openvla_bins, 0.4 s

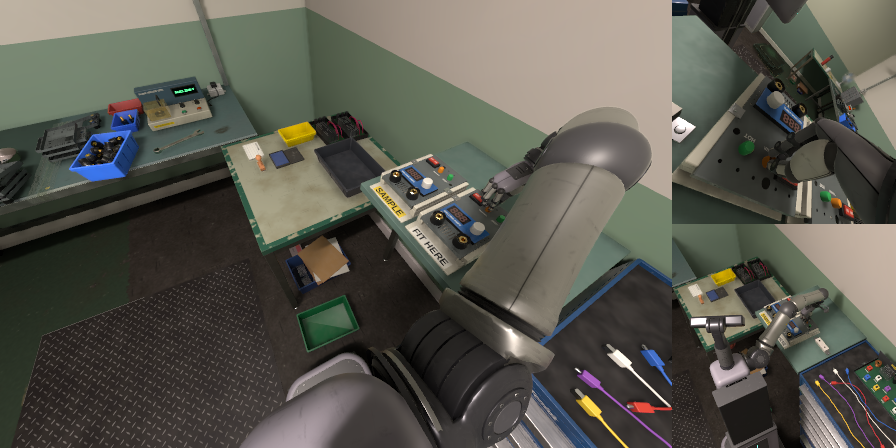R 401 -50 575, 0 58 81, -97 19 -13, 2, tips 13 30 105, 20 44 106, 5 46 107, -8 34 56. Base. Head -26 54. Camera 505, 0 -59 -81

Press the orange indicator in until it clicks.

128 132 134 127 128 128 1 128 136 125 127 125 126 128 125 126 128 128 126 128 128 128 128 128
